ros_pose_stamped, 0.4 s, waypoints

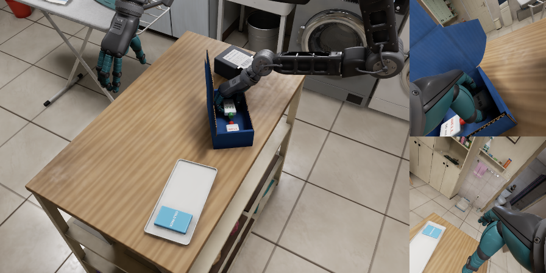R 466 -148 1258, 0 0 -100, 100 0 0, 96, tips 15 -12 123, 21 106 124, 4 106 125, -13 107 122. L 100 -48 886, 0 -2 -100, -58 82 -1, 40, tips 15 -19 124, 21 -74 125, 4 -74 125, -13 -73 122. Base. Camera 983 370 1837, -56 -33 -76, -49 87 -1
right_pose: {position: {x: 0.4658, y: -0.1475, z: 1.2576}, orientation: {x: 0.707, y: 0.707, z: 0.000, w: 0.000}}
right_gripper: {position: 0.0960}
right_thumb: {thumb_x: 0.0149, thumb_y: -0.0120, thumb_z: 0.1231}
right_index: {index_x: 0.0211, index_y: 0.1056, index_z: 0.1242}
right_middle: {middle_x: 0.0039, middle_y: 0.1063, middle_z: 0.1253}
right_ring: {ring_x: -0.0126, ring_y: 0.1067, ring_z: 0.1216}
left_pose: {position: {x: 0.0997, y: -0.0480, z: 0.8856}, orientation: {x: 0.304, y: -0.953, z: 0.009, w: 0.003}}
left_gripper: {position: 0.0396}
left_thumb: {thumb_x: 0.0147, thumb_y: -0.0195, thumb_z: 0.1245}
left_index: {index_x: 0.0211, index_y: -0.0740, index_z: 0.1253}
left_middle: {middle_x: 0.0037, middle_y: -0.0741, middle_z: 0.1247}
left_ring: {ring_x: -0.0129, ring_y: -0.0734, ring_z: 0.1216}
base: {forward: 0.0000, left: 0.0000, turn_left: 0.000}

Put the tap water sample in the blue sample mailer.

left_pose: {position: {x: 0.1003, y: -0.0489, z: 0.8626}, orientation: {x: 0.304, y: -0.953, z: 0.010, w: 0.003}}
left_gripper: {position: 0.0247}
left_thumb: {thumb_x: 0.0146, thumb_y: -0.0338, thumb_z: 0.1220}
left_index: {index_x: 0.0209, index_y: -0.0651, index_z: 0.1233}
left_middle: {middle_x: 0.0038, middle_y: -0.0701, middle_z: 0.1238}
left_ring: {ring_x: -0.0127, ring_y: -0.0717, ring_z: 0.1210}
